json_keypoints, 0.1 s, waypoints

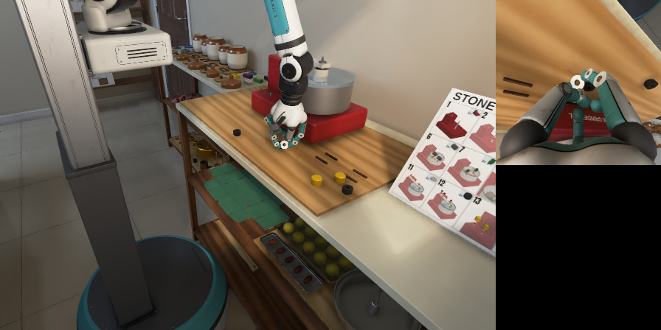R 435 -258 898, 8 20 -98, 38 90 21, 33, tips 0 19 121, 18 -4 150, 16 22 109, -16 22 108, -18 -4 150. Base. Camera -114 -933 1347, 45 72 -53, 85 -52 0
{"arm": {"points": [425.8, -281.8, 1015.6, 425.1, -282.1, 892.7, 445.1, -234.4, 903.9], "thumb": [0.0, 18.7, 121.0], "index": [17.8, -4.3, 150.1], "middle": [16.0, 22.3, 108.5], "ring": [-15.8, 22.2, 108.2], "little": [-17.5, -3.9, 149.8]}, "base": [0.0, 0.0, 0.000]}

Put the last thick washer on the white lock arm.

{"arm": {"points": [393.1, -353.7, 981.8, 419.6, -301.4, 873.9, 437.3, -265.5, 908.6], "index": [7.5, -3.8, 145.9], "middle": [16.4, 21.5, 108.9], "ring": [-15.3, 21.7, 108.9], "little": [-7.6, -2.7, 145.8]}, "base": [0.0, 0.7, 0.000]}
